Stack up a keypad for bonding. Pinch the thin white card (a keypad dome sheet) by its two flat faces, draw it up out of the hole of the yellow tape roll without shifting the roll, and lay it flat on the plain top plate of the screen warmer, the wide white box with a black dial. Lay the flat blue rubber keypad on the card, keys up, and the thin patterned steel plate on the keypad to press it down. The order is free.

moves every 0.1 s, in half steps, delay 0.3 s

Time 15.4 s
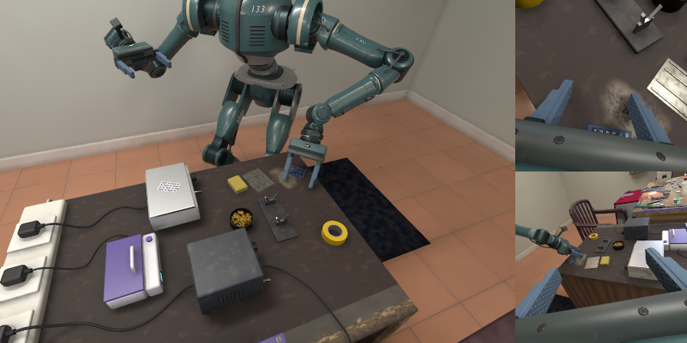C542 R423576450570518431430500428110e387609549 L535638395474575440408500540072e610572463

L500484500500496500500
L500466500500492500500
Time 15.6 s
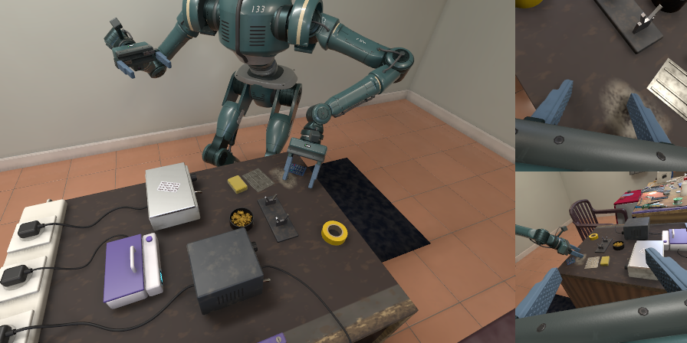C542 R423576450570518431430500428110e387609549 L535638395474575440408500540072e610572463

L498454502500484498500
L499454508498472498500
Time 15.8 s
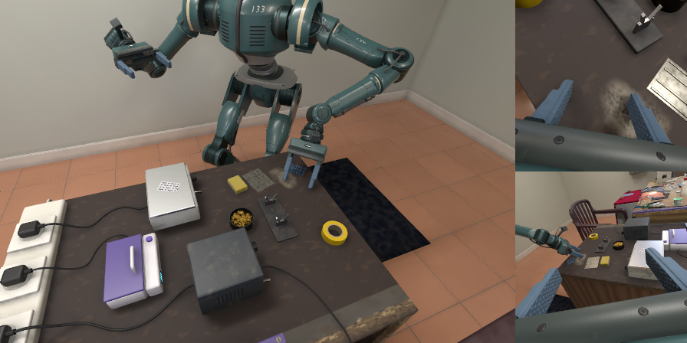C542 R423576450570518431430500428110e387609549 L535638395474575440408500540072e610572463

L497456510498464498500
L498462512498464498500
